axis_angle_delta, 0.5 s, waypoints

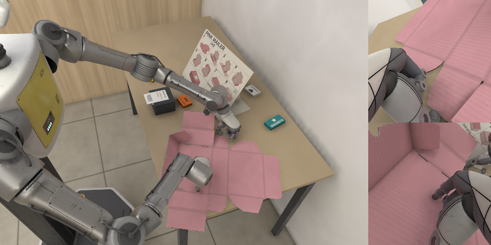R 607 -8 813, 1 2 -100, 19 98 2, 74, tips 9 -12 132, 16 111 134, 7 47 80, -11 43 72. L 761 199 801, -11 0 -99, -76 64 8, 12, tips 14 -19 122, 22 -45 69, 7 -47 80, -11 -43 72. Base. Camera 519 -635 1884, 3 66 -75, 100 -4 0

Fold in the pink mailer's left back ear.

right position: -0.4 -0.3 -1.9; rotation: -0.78 0.55 -0.30 1.8; gripper: 5.9; thumb: 0.1 0.6 0.1; index: 0.5 -1.3 0.4; middle: 0.0 0.0 0.0; ring: 0.0 0.0 0.0
left position: 0.1 -0.4 0.2; rotation: -0.97 0.23 0.10 3.2; gripper: 1.0; thumb: 0.0 -0.1 0.0; index: 0.0 0.1 0.0; middle: 0.0 0.0 0.0; ring: 0.0 0.0 0.0
